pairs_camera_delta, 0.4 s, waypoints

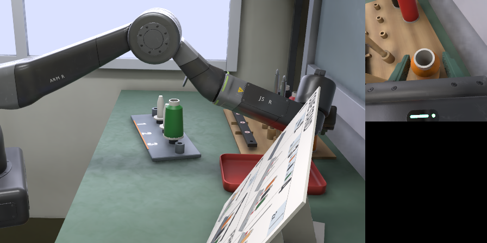R 327 18 1168, 20 33 92, 96 12 -25, 61. Base. Camera 460, 3 -94 -33

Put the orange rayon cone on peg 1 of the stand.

position x=+0 y=+1 z=+0 rotation rx=+0.1 ry=+0.0 rz=+0.1 grip=-25 | base forward=+0 left=+0 turn_left=+0.0
